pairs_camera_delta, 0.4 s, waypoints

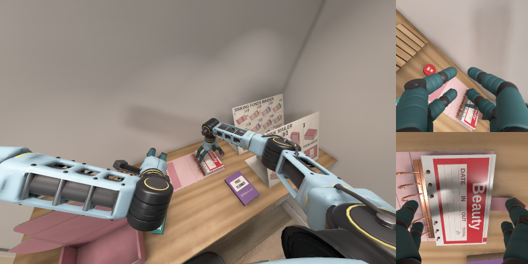R 66 135 782, 2 72 69, 90 -31 30, 112, tips 18 -69 129, 19 68 129, -19 69 129, -19 -68 129. L -156 99 446, -32 -12 94, 46 -89 5, 14, tips 18 15 131, 19 -15 131, -19 -15 131, -19 15 131. Base. Camera 1484, 0 -73 -68

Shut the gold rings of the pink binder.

R: position x=-36 y=-4 z=-29 rotation rx=+0.6 ry=+1.7 rz=-1.8 grip=-29 thumb thumb_x=+0 thumb_y=+19 thumb_z=+3 index index_x=+0 index_y=-21 index_z=+2 middle middle_x=+0 middle_y=-21 middle_z=+2 ring ring_x=+0 ring_y=+22 ring_z=+1 | L: position x=+0 y=+0 z=+0 grip=-1 thumb thumb_x=+0 thumb_y=+0 thumb_z=+0 index index_x=+0 index_y=+0 index_z=+0 middle middle_x=+0 middle_y=+0 middle_z=+0 ring ring_x=+0 ring_y=+0 ring_z=+0 | base forward=+0 left=+0 turn_left=+0.0
